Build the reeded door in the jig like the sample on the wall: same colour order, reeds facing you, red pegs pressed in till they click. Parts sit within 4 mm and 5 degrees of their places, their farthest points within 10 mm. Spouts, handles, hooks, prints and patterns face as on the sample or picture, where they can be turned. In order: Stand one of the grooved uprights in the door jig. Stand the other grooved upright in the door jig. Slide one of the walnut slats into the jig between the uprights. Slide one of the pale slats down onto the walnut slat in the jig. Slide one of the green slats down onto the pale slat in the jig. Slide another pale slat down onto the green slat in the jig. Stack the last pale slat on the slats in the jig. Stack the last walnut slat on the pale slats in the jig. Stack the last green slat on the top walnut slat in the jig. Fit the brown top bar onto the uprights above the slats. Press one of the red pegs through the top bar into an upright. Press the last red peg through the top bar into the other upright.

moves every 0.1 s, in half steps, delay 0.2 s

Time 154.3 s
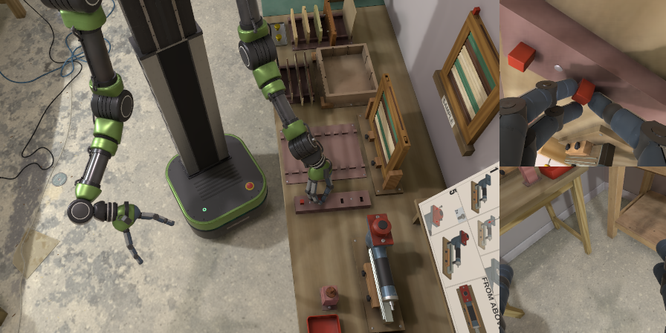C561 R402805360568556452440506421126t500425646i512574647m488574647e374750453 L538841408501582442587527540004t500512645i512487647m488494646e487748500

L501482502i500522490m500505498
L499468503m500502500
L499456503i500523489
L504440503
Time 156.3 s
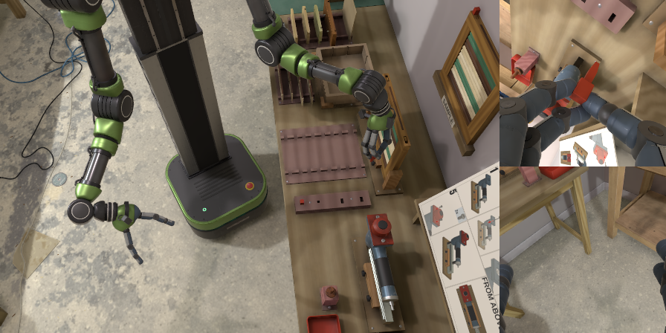C561 R403805360568556452440506421126t500425646i512574647m488574647e374750453 L580785422493581442585536539000t500508644i512486647m488501643e503745501

L586422528500500504500
L574448523
L559476515499500503500
L537494509t500485492i500525487
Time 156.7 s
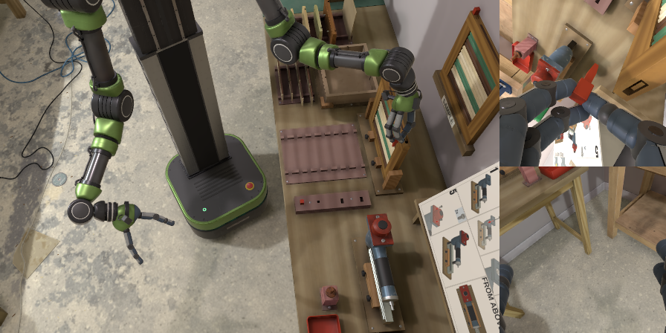C561 R403805360568556452440506421126t500425646i512574647m488574647e374750453 L595770426491581442584538539000t500508644i512486647m488500644e515739498

L519502505
hold
hold
hold
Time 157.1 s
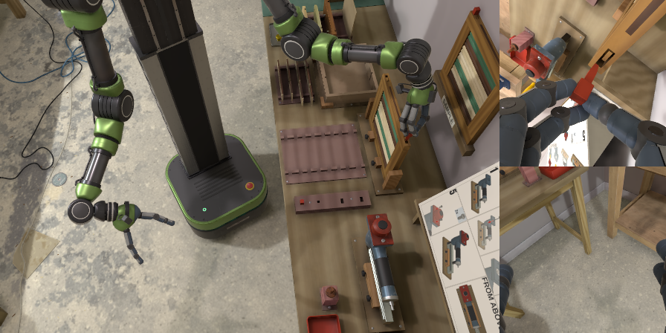C561 R403805360568556452440506421126t500425646i512574647m488574647e374750453 L603767428489581442583539539000t500508644i512486647m488500644e522735497

hold
hold
hold
L496498500
hold
